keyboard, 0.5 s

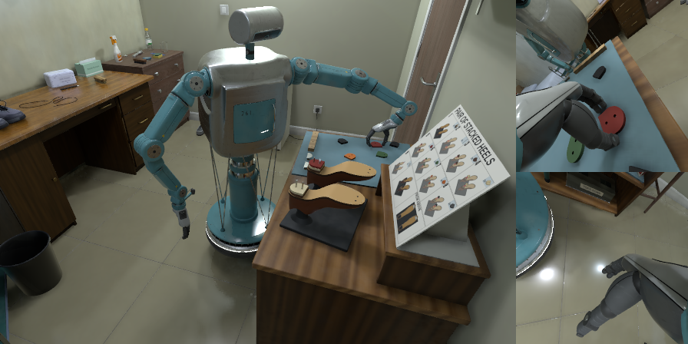R -375 1051 1094, -34 86 38, 42 50 -76, 96, tips 15 -12 123, 21 106 124, 4 106 125. L 612 712 1349, 0 100 0, 100 0 2, 56, tips 15 -11 124, 24 -82 125, 6 -82 126. Base. Camera 1476, 0 55 83, 100 -1 0

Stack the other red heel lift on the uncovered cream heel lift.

L> f2 x21 thumb 0 -6 0 index 0 5 0 middle 0 5 0
